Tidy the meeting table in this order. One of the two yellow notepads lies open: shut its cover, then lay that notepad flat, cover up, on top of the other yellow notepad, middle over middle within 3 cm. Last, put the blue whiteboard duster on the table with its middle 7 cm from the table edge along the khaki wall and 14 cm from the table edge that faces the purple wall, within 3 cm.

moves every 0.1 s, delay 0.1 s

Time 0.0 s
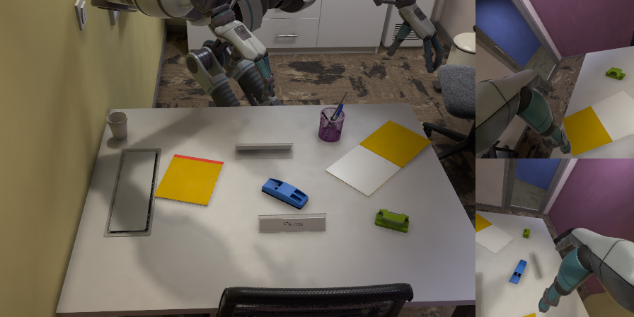C542 R511685534499600500573500432119t521486652i530630654m506630655e406657620 L642702598500600499426500568119t522514652i530370654m506370654e673680716

hold
L503504501499504500500t500498500i500501500m500501500
L506511503497511500500t500494501i500504501m500502500
L510516506496517499500t500498501i500502501m500501500
L511518507495519499500t500499501i500502501m500503500
L511517506495519500500m500503500
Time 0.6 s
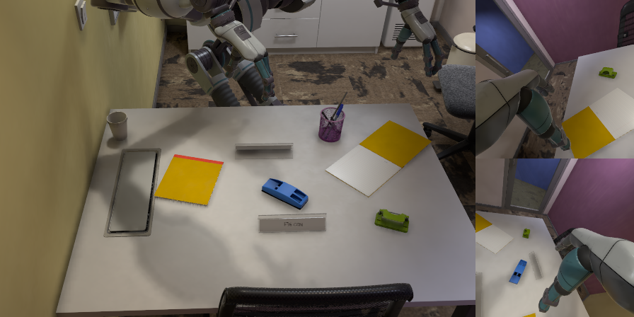C542 R511685534499600500573500432119t521486652i530630654m506630655e406657620 L645707599501600496439504579118t522510653i530373654m506371654e676685721

L510517505495518500500i500501500m500501500e512523529
L510518505495518500500t500498500i500502500m500502500
L511519505495519500500t500497501i500499500
L512519505495519501500t500491502i500501500m500504500
L511519505495519500500t499499500i500496498
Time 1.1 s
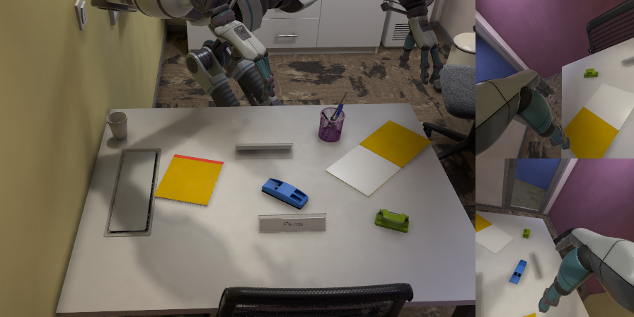C542 R511685534499600500573500432119t521486652i530630654m506630655e406657620 L650716601500599488467511594110t522507654i530378656m506375654e682697735

L511519505495518500500t499500499i500498498m500503500
L510520505495518500500t500502499i500495498m500502500
L511521505496518501500t500499499m500502500e503521520
L511523505496519500500m500502500
L511526505495519500500t500498500m500502500
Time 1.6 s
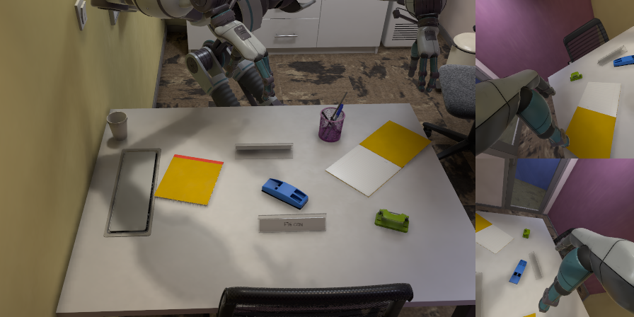C542 R511685534499600500573500432119t521486652i530630654m506630655e406657620 L655726604495598481499519598103t521504653i529382657m506379654e684709745

L511529505495518500500t500495501m500502500
L511535505495518500500t500489501i500498499m500504500
L510540504496518500500t500500499i501494498m500501500
L509548504496517500500t500503499i501496497e495532505
L507551503496515500500i500499497e494532503
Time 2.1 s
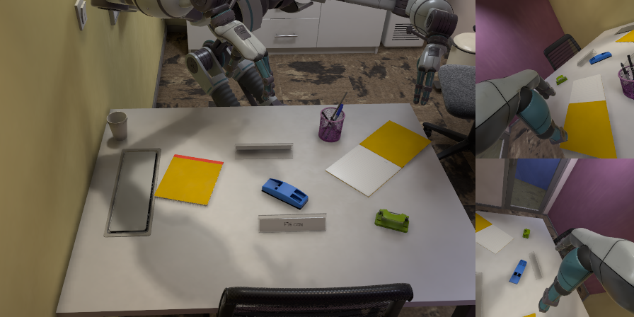C542 R511685534499600500573500432119t521486652i530630654m506630655e406657620 L660742606489596475530527592096t521499653i530382657m506382654e683724751

L506554503497514500500t500502500i500502498e493533501
L505555502498513500500e491535498
L504541501498509500500e493524498
L502521500
hold
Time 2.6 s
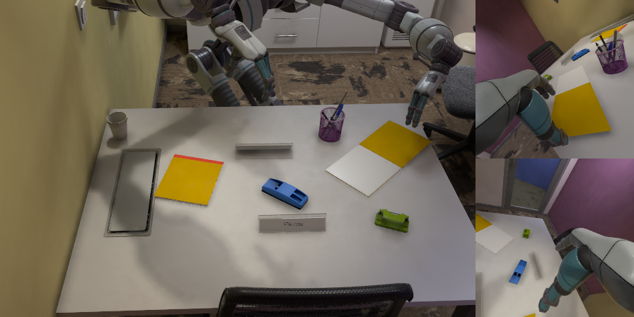C542 R511685534499600500573500432119t521486652i530630654m506630655e406657620 L663766607484595473548531582099t521502653i530382654m506382654e680740752

hold
hold
L500513497
L500525494
L500534494
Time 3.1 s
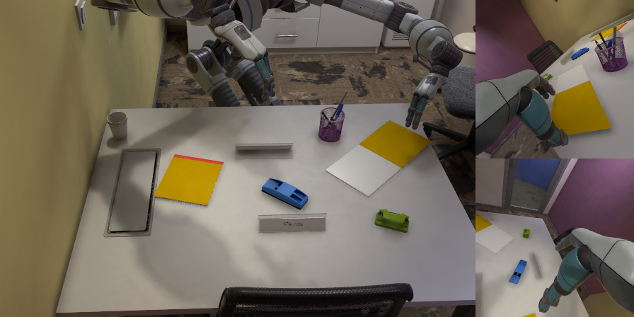C542 R511685534499600500573500432119t521486652i530630654m506630655e406657620 L663769606484595473548531582099t521502653i530382654m506382654e679741751

L501531496
L500526499e497510500
L499517500
L500512500
L500512500
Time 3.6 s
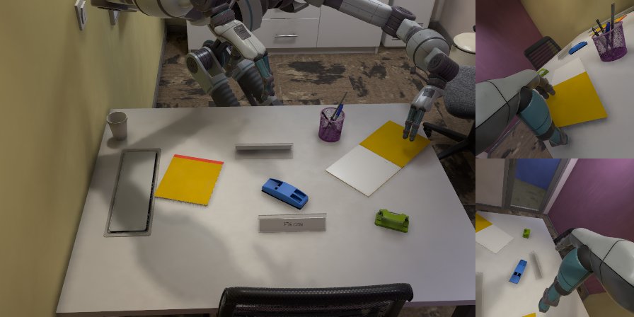C542 R511685534499600500573500432119t521486652i530630654m506630655e406657620 L663780605485595474548530582098t520501653i530382655m506382654e678746750

Lt501502500
Lt501502500
Lt501503500
L497509497
L493504493t501504500
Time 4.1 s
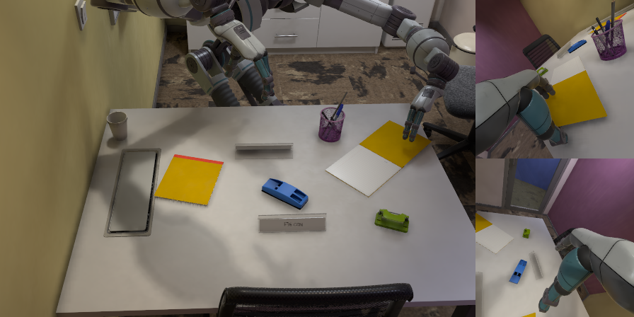C542 R511685534499600500573500432119t521486652i530630654m506630655e406657620 L663780605486596476549528583098t521500653i530382655m506382654e678745749

L490502490
L489502489
L491498491t502497501
L494491494t502496501
L495479495e502491497
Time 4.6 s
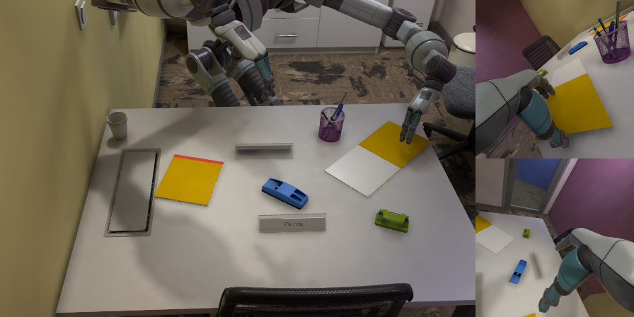C542 R511685534499600500573500432119t521486652i530630654m506630655e406657620 L659779601485596475548530582102t522505653i530382655m506382654e677746746

L494467494t500498500e504484494
L490458491e505480489
L486455487t499499500e504479484
L483454482e502478479
L480456479e500478475
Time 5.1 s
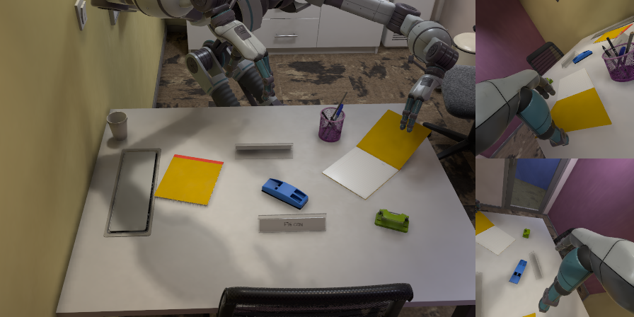C542 R511685534499600500573500432119t521486652i530630654m506630655e406657620 L654761596484595473548531582100t522502653i530382655m506382654e679738742

L476459476e499478473
L474462473
L471474471501500499500t500497500i500503500m500503500
L470493470503500497500t500498500m500501500
L468506470506500496500t500491501i500507501m500504500e488486460
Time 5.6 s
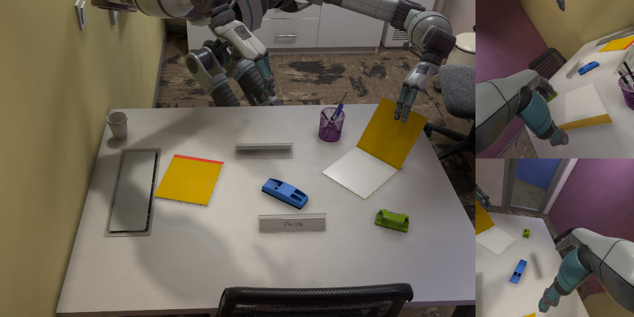C542 R511685534499600500573500432119t521486652i530630654m506630655e406657620 L641743583485596475548529582096t521500653i530384654m506383654e678728727

L468505469509500495500t500499500i500502500e485479455
L467500468510500494500t500497500i500504500m500506500e482473452
L466500467511500492500t500496499i500503499m500508500e477472448
L463508473512500492500t500491499i500506500m500510500e475476451
L457517484513500492500t500491500i500505500m500505500e476481460
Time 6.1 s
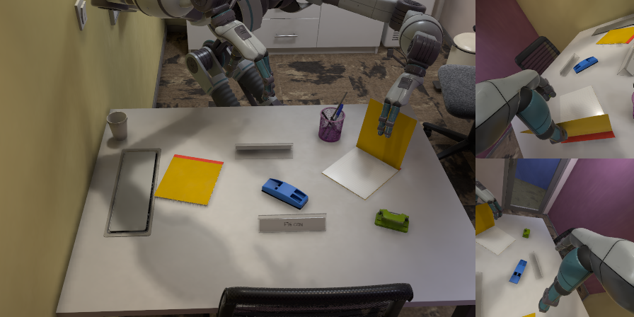C542 R511685534499600500573501432119t521486652i530630654m506630655e406657620 L625746568495600492551510586082t522493653i530391654m506392654e669717704

L457525488513500492500t500497500i500505500m500503500
L461528480512500491500t500497500m500502500
L467531472512500492500m500501500
L471532470512500492500t500501500i500499500m500499500
R500501499 L475534474510500494500t500504500i500497500m500497500e457500459
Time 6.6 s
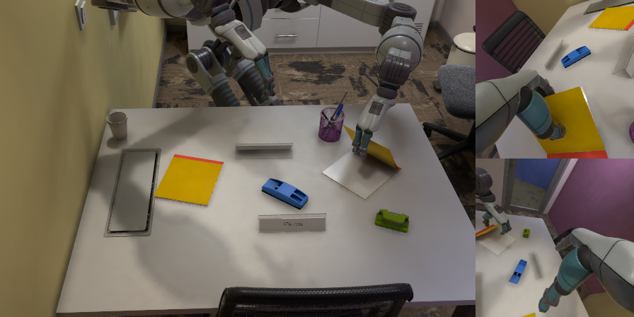C542 R511685534499600500573501432119t521486652i530630654m506630655e406657620 L606759559508599515550483585069t522486653i530396654m506396654e653711681

L478535480t500506500i500495500m500495500e469507474
L483532484t500503500i500498500m500498500
L485528487t500505500i500496500m500496500
L486519486t500502500i500498500m500498500
L486512487t500505500i500495500m500495500
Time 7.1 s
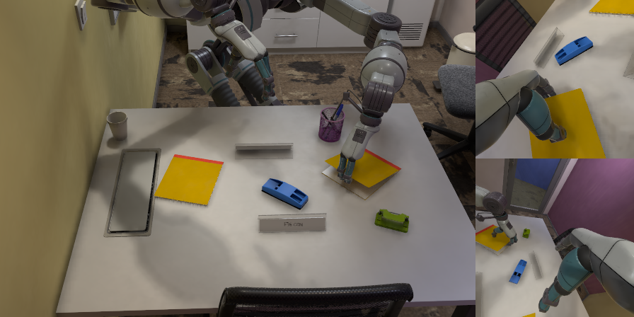C542 R511685534499600500573500432119t521486652i530630654m506630655e406657620 L596775550512597522549475583081t521493653i530391654m506391654e636715667

L489505490t500504500m500496500
hold
L499500499
hold
hold
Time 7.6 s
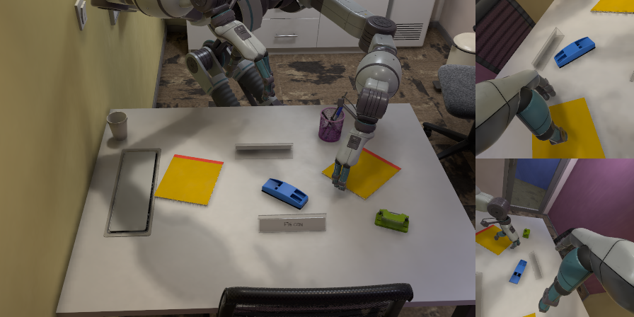C542 R511685534499600500573500432119t521486652i530630654m506630655e406657620 L593777547512597521549476584089t521497653i530387654m506387654e631717664

L508496507493501504500t500502500i500499500m500499500
L517492515487502508500t500505500i500495500m500495500e545512536
L529491523484503510500t500508500i500492500m500492500e555519550
R502498502 L530496526485503510500t500509500i500492500m500491500e549524551
L531512525490502507500i500494500e537527545
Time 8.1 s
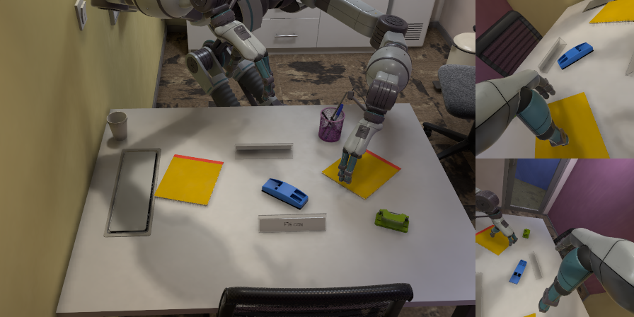C542 R511685534499600500573500432119t521486652i530630654m506630655e406657620 L600774552503600504553495584103t521504653i530380655m506380654e645721675

R500501499 L527526522495501504500e524525534
L517530513499500502500
R499501499 L507523506
R499500500 L500513501
hold
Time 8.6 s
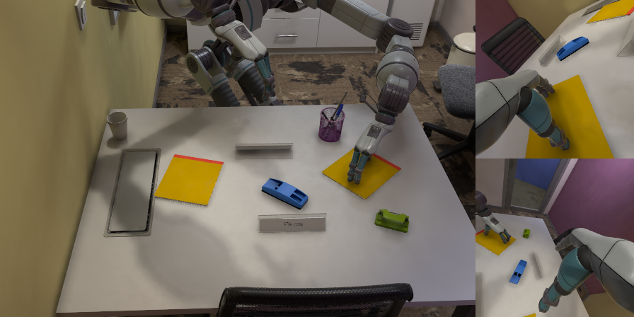C542 R511685534499600500573500432119t521486652i530630654m506630655e406657620 L608783559498600497554503584112t521509653i530376655m506376654e656732689

Lt501499500
R502501499 L501507501
hold
L510506504
R500500499 L526505511t502499501
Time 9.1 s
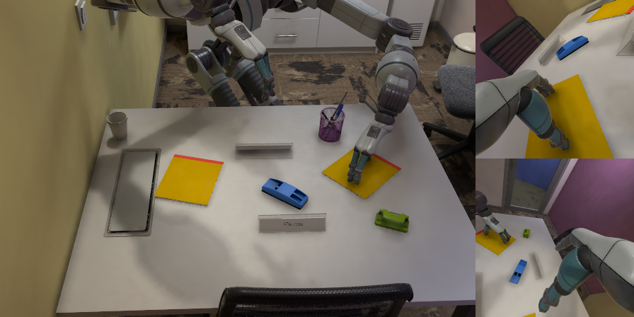C542 R511685534499600500573500432119t521486652i530630654m506630655e406657620 L609783559499600498554503584112t521509653i530376655m506376654e656731689

L540504517e517504523
L546504519e518503526
L546504519t498501499e517503525
L545504519e515504524
L545505519t497502499e514505524
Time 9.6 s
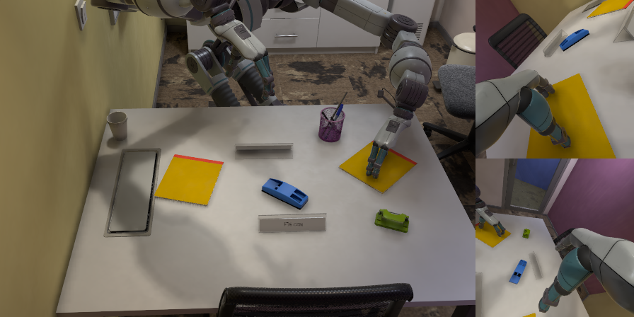C542 R511685534499600500573500432119t521486652i530630654m506630655e406657620 L627783567498600498554503584110t524506654i530376655m506376654e662732698

L545505519e512505523
L545505519t497502499e511505522
L546505519t497502499e511504521
L545505519t497501499e510503520
L545504519t497501500
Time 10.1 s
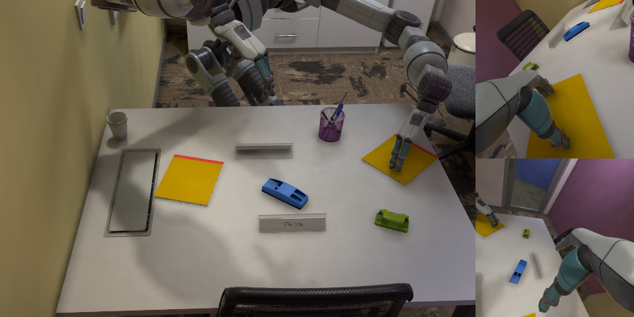C542 R511685534499600500573500432119t521486652i530630654m506630655e406657620 L649783576498600498554503584112t522508653i530376655m506376654e668732708

L546505519t497501500
L545505519
L536504515
L520504508
hold
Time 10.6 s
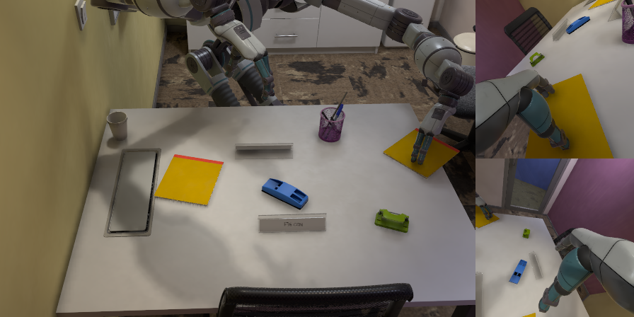C542 R511685534499600500573500432119t521486652i530630654m506630655e406657620 L668783584498600498554503584112t521509653i530376655m506376654e672733716

Lt498500500
hold
R502500499501501500500t500501501i500499501m500498500 L503502501500499501500t498502499i500499500m499498500
R506500497505506499500t500501500i500499500m500499500 L507491503503494504500t499503499i500498500m499497500e503491502
R511501494509512499500t500507502i500496501m500498500 L511478506506489507500t500499500i500502500m500501500e505483502
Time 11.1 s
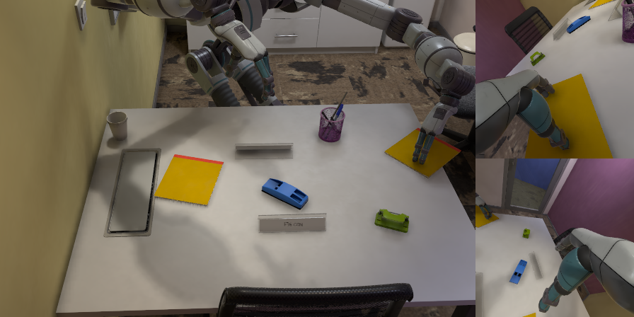C542 R511685534500600501573501431119t521487652i530628654m506629654e406657620 L669783584498600498553503585113t520509653i530375654m506375654e672733716

R514501494512515499500t500502501i500499500 L513474506507485507500t501495501i500504500
R514500494512516498500t500504501i500499499m500495500 L512482506508484506500t502490502i500506501m500505500
R513500494512516498500t500504500i500498499m500492500 L511489505509483505500t501499500i500501500m500501500
R513501493512516498500t500506500i500496498m500494500 L511491504509483504500t501498499i500503499m500504500
R513503493513516498500t500508500m500495500 L511493503509483504500t500498499i500503499m500505500
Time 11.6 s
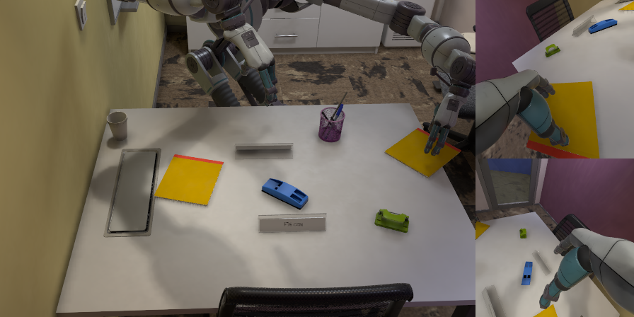C542 R517685531505598521552515416106t521493653i529617657m506622654e415648616 L674774588486598510528495596105t521504654i530380655m506378654e674726717

R513502494512516498500t500507499i500499497m500494500 L510494504508483503500t500496500i500504500m500505500
R511503495512516498500t500506499i500500499 L510495504509483503500t500495500i500505500m500505500e502485500
R511504495512515498500t500502500i500496500m500494500 L510494504509483503500t500494500i500506500m500505500
R511506495512515498500t500504500i500494500m500495500e518488494 L510494504509483503500t500495500i500506500m500505500
R510507494512516498500t500504500i500495500m500495500e517488495 L510496504508483503500t500495500i500505500m500505500
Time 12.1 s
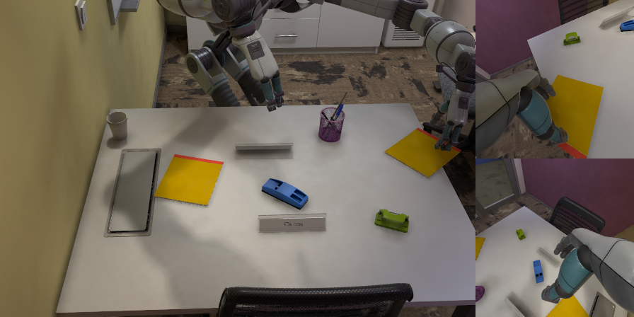C542 R524686529517591539529533410090t522503653i530613654m506614654e425640613 L679771590475595519500480598089t521496653i530388654m506386654e675719716

R510508495512516498500i500494500m500495500 L511497504508483503500t500495500i500505500m500505500
R509510496512516498500t500504500i500494500m500495500 L511497505509483503500t500495500i500505500m500505500
R509511496512516498500t500504500i500495500m500495500 L511496504509483503500t500495500i500505500m500505500
R508512495512516498500t500504500i500495500m500495500 L511496504509483503500t500496500i500506500m500505500
R508512495512516499500t500504500m500495500 L511497505509483503500t500496500i500506500m500505500
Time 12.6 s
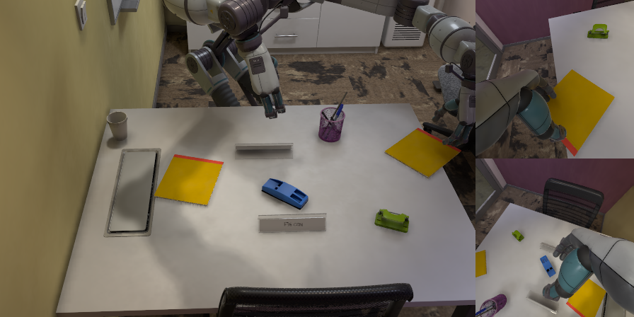C542 R529691527532580550505552415075t522509653i529604654m506606654e433636609 L684768592463590524472465590074t521489653i530396654m506394654e675714715

R508513496513515499500t500504500i500497500m500495500 L511497505509483502500t500496500i500505500m500505500
R508514497513516498500t500504500 L511497505508483503500t500496500i500505500m500505500
R508515497512516498500t500504500i500497500m500497500e509499494 L511497504508483503500t500495500i500505500m500505500e498490494
R507515497512516498500t500504500e507503493 L510498505508483504500i500505500m500505500
R507514497512515498500t500504500i500497500m500498500e501513489 L510498505509483504500t500495500i500505500m500505500
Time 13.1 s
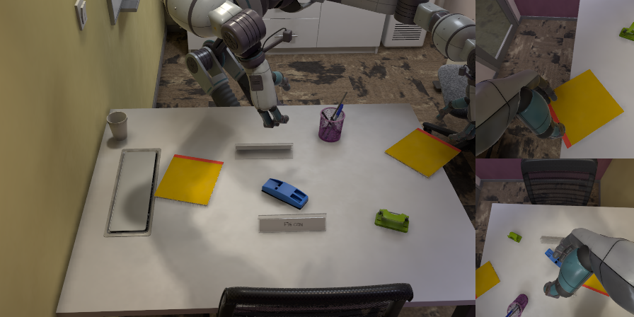C542 R534697526549567555484569430064t522515653i529599654m506600654e438636605 L689767595450584523450451571059t521483653i530405654m506402654e674711712

R507515497513516498500t499500500i500499500e496521486 L511500506509483504500t500493500i500504500m500505500
R507515497513516498500t500502500i500497500m500497500e494524486 L510499504508484505500t500495500i500504500m500505500
R506516497512516498500t500503500i500498500m500499500e496519488 L510501505507484505500t500496500i500504500m500505500
R507516498512515499500t500509499i500495499m500497499e497518490 L510502506507483506500t500496500i500504500m500505500
R508514499512515499500t500502500i501498500m500497500e496518490 L510501506507483506500t500496500
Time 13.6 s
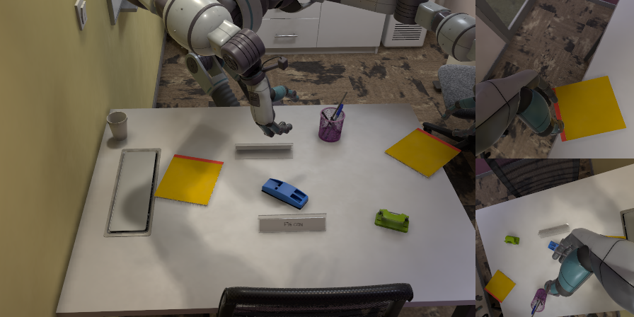C542 R538704524567553552470583453057t522519653i529596654m506597654e437645599 L694766597437576517438437547044t522476653i530412654m506410654e672709709

R507515499513516498500t500501500m500499500e493524489 L510503507507483507500t500496500
R506516498513516498500t500506499i500495500m500497500e492525490 L510503506506483507500t500497500i500502500m500501500
R506515498512515498500t500499500i499500500m499500500e492527490 L510504507506483507500t500499500i500500501
R505509499507509499500t500505500i500497500m500498500e495519493 L510504507505484508500t500498500i500501500
Rt500498500i500502500m500499500 L509506507504484509500t500499500i500499500
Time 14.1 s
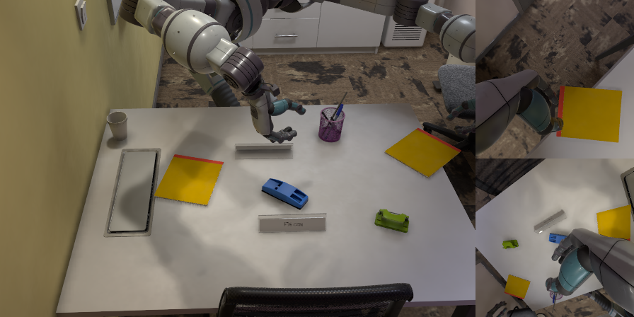C542 R543711523581541542464591480048t521524653i529592654m506594654e434656594 L698767600424565504436425520037t522471653i530414655m506413654e671710707

Rt500499500 L508507507503483510500
R500499501500500500500 L508508508502483510500
L508510508501484510500
L507511507500485511500
L506513507499485512500
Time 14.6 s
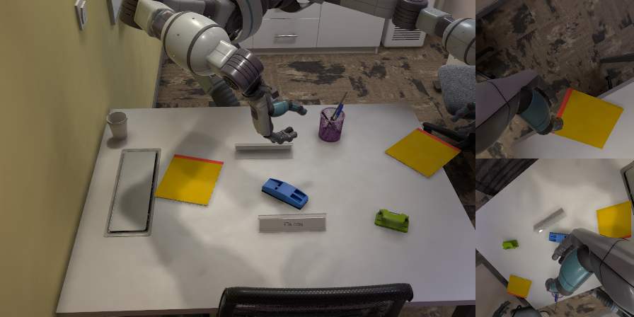C542 R543711523581541541464591481049t521524653i530593654m506593654e433658594 L702771602416551483448415500037t522471653i530413655m506413654e672715709

L506514507498484512500
R500500500 L505515508497485512500
L503515507496485512500e508519525
L503516506496485512500
L503515506496485512500
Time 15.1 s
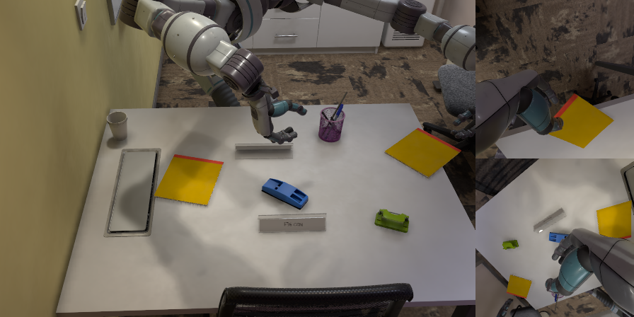C542 R543711523581541542464591481049t521524653i530593654m506593654e433658594 L704777605415532459468406493037t522471653i530413655m506413654e675724719

L502517505496485513500
L501517504496485513500
L493520497496487511500
L487519492497489509500
L488514492498493506500
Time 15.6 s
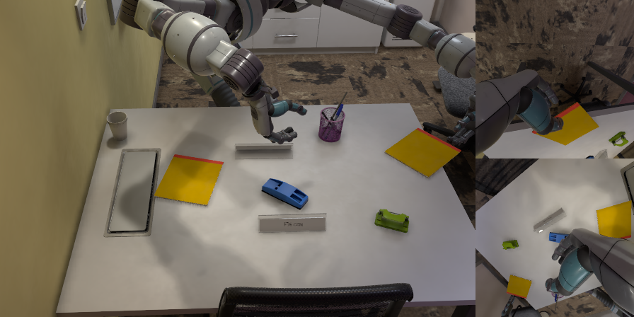C542 R543711523581541542464591481049t521524653i530593654m506593654e433658594 L704785604423512437490401494037t522471653i530413655m506413654e677736731

hold
hold
hold
hold
L489500490t500499500i500501500e500498497
L479500481t500494499i500504499m500501500e499499494
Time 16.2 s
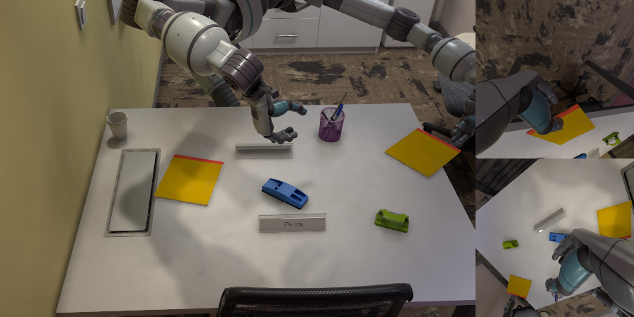C542 R543711523581541542464591481049t521524653i530593654m506593654e433658594 L702787603425508434494400494037t522471653i530413655m506413654e676740733

L474500477t500499500i500502500e497500492
L479500481t500497500i500504500m500504500
L485500487t499497500i500503500m500505500
L491501492i500505500m500505500
L497500497t500497500i500504500m500505500
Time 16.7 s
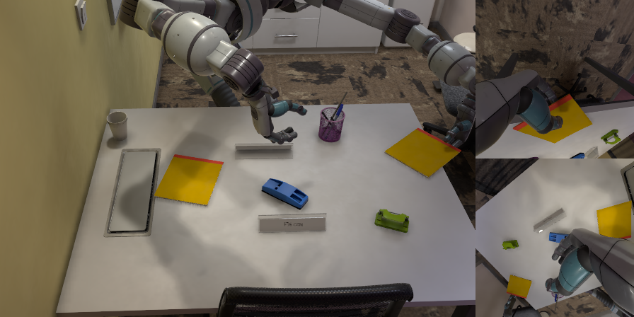C542 R543711523581541542464591481049t521524653i530593654m506593654e433658594 L692787594425508434494400494028t522466653i530418654m506417654e675740729

Lt500497500i500503500m500504500
L500500500t500499500m500501500
Lt501493498i500505499m500502499
Lt500500501i500501500m500501500
Lt500498501i500503501m500504501
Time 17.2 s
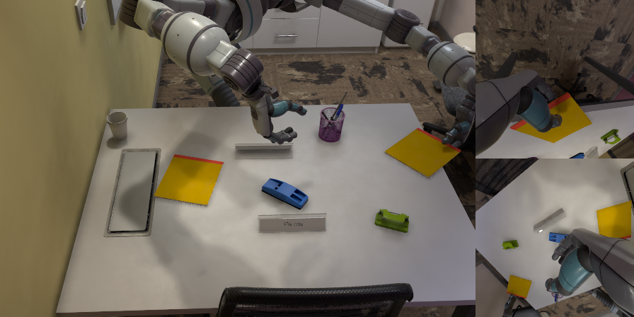C542 R543711523581541542464591481049t521524653i530593654m506593654e433658594 L691787593425508434494400494019t522462653i529423654m506422654e675740729

Lt499498501i500503501m500504501
Lt500495500i500505500m500505500
Lt500494500i500507500m500506500
Lt500495500i500501500m500506500
Lt500495500m500506500
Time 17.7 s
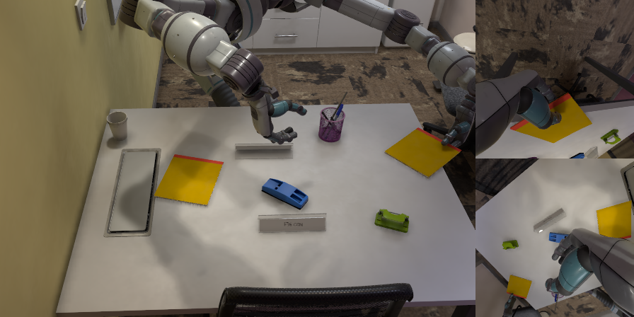C542 R543711523581541542464591481049t521524653i530593654m506593654e433658594 L691787593425508434494400494008t522457654i529429655m506428655e675740729

Lt500495499m500501499
Lt500494498i500506498m500503498
Lt501484494i500513496m500507496
Lt503476490i500518493m501512495
Lt503474489i499517493m501511495
